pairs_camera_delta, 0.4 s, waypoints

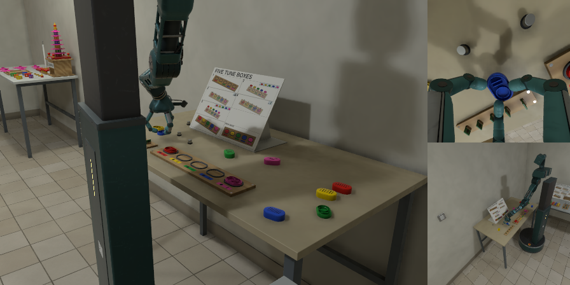R -209 -40 1543, 0 95 32, -43 29 -86, 41, tips 0 -31 137, 24 14 136, -24 14 136. Base. Camera 495, 0 -95 -32

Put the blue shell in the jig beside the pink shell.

position x=+44 y=-9 z=-71 rotation rx=-1.7 ry=+17.7 rz=+6.1 grip=-15 thumb thumb_x=+0 thumb_y=+2 thumb_z=-1 index index_x=-5 index_y=-3 index_z=-3 middle middle_x=+4 middle_y=-3 middle_z=-2 | base forward=+0 left=+0 turn_left=+0.0
